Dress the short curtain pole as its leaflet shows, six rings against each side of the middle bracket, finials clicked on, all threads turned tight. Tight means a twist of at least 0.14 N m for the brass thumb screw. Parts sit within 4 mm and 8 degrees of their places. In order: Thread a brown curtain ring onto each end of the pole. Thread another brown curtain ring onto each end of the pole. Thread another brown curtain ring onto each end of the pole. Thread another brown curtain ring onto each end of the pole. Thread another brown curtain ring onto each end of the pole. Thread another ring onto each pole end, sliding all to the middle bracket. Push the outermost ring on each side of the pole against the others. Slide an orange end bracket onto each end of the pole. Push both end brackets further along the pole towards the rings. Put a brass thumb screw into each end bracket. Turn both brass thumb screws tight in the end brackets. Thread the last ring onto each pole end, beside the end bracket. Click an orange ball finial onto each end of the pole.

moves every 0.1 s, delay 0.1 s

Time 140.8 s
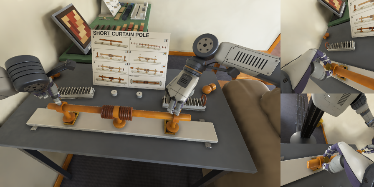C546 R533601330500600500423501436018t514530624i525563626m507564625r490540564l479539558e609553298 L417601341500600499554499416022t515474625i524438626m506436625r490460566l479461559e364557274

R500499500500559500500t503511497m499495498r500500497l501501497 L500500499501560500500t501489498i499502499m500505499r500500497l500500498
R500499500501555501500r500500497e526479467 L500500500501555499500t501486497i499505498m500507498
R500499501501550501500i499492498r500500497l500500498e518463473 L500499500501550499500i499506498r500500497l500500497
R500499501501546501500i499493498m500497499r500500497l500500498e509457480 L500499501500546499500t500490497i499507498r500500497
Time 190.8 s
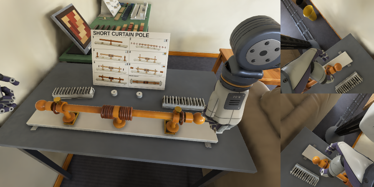C546 R554581314507582557496557418059t515510624i524584625m507583625r490540566l478539560e622533281 L393581329503582557509443581058t515490624i524417625m506417625r490460566l478461560e359551257

hold
hold
hold
hold
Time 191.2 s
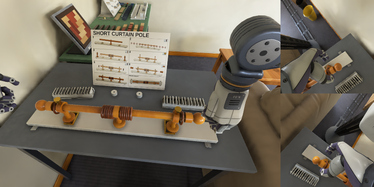C546 R554581314507582557496557418059t515510624i524584625m507583625r490540566l478539560e622533281 L393581329503582557509443581058t515490624i524417625m506417625r490460566l478461560e359551257

done
